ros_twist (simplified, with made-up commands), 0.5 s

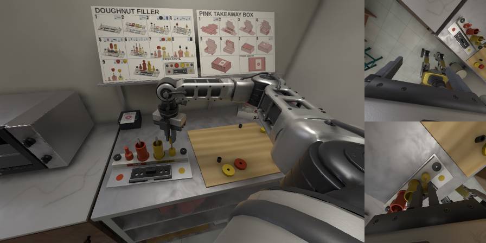R 423 -236 141, 0 0 -100, -87 -49 0, 14. L 330 200 468, 0 0 -100, 0 -100 0, 110. Base. Head -38 36. Camera 109 -53 489, 64 -49 -59, -61 -79 0

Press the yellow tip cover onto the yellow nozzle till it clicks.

right_twist: {linear: {x: 0.000, y: -0.001, z: -0.009}, angular: {x: 0.00, y: 0.00, z: 0.00}}
right_gripper: {position: 0.000}
left_twist: {linear: {x: 0.000, y: 0.000, z: 0.000}, angular: {x: 0.00, y: 0.00, z: 0.00}}
left_gripper: {position: 0.110}
cmd_vel: {linear: {x: 0.000, y: 0.000}, angular: {z: 0.000}}
head: {pan: 0.00, tilt: 0.00}
